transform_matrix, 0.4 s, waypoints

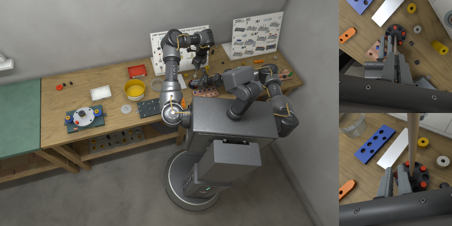R 551 115 67, 32 70 -64, 91 -42 0, 10. L 579 104 196, 0 0 -100, 80 -60 0, 7. Base. Camera -361 281 1244, 48 -1 -88, 7 -100 4
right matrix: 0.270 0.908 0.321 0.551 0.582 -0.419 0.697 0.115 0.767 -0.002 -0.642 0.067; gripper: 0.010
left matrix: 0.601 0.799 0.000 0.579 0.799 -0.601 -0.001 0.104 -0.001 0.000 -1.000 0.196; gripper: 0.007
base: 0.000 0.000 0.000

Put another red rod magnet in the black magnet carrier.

right matrix: 0.270 0.907 0.323 0.554 0.580 -0.421 0.697 0.120 0.768 -0.001 -0.640 0.054; gripper: 0.008
left matrix: 0.601 0.799 0.000 0.579 0.799 -0.601 0.000 0.104 0.000 0.000 -1.000 0.197; gripper: 0.000
